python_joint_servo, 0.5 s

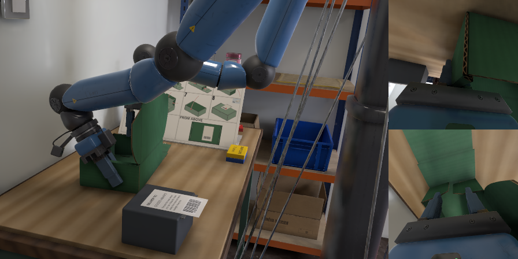R joints -11 8 91 6 -98 -80, 480 -116 91, 0 11 -99, -100 -3 -1, 57. L joints -11 31 41 9 -107 -164, 449 110 45, -58 -3 -81, 8 -100 -2, 13. Torso joints 786. Base. Camera 85 901 437, 21 -93 -28, -97 -24 7
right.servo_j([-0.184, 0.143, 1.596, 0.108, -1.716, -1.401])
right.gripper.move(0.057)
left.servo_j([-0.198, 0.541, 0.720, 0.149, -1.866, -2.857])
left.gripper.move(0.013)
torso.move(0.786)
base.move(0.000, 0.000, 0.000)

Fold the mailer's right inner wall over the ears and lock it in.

right.servo_j([-0.184, 0.146, 1.561, 0.108, -1.694, -1.403])
right.gripper.move(0.059)
left.servo_j([-0.200, 0.617, 0.528, 0.143, -1.759, -2.870])
left.gripper.move(0.009)
torso.move(0.785)
base.move(0.000, 0.000, 0.001)
